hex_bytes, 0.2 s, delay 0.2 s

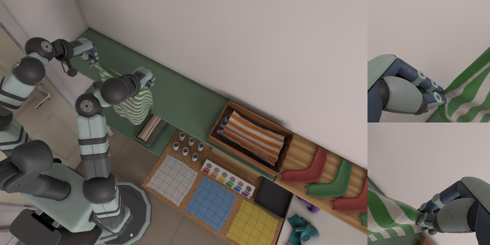R -101 614 431, 11 97 22, 44 -25 86, 0, tips 11 37 105, 18 42 105, 4 41 107, -10 38 102. L -294 627 544, 13 97 20, -55 24 -80, 0, tips 15 -32 106, 18 -43 106, 4 -36 104, -11 -38 102. Base. Camera 1431, 5 91 42, 100 -6 0

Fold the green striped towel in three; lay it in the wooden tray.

7EF7F97FD800800800FFF8008008008008008008008008008008008008128047FB800800800FFF8008008008008008008008008008008008007D960E7FF
